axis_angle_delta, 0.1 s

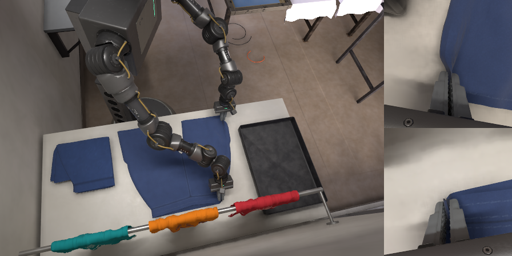R 635 -508 819, 26 -52 -82, -90 -44 0, 7. L 553 -75 821, 11 -25 -96, -90 -44 1, 3. Base. Camera 459 -744 2089, -4 40 -91, 97 25 7

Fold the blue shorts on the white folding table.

right position: -0.6 -0.4 1.0; rotation: 0.53 -0.81 0.25 0.5; gripper: 0.8
left position: -0.9 -0.4 2.0; rotation: -0.72 0.66 0.22 2.3; gripper: 0.3
base: 0.0 0.0 0.0
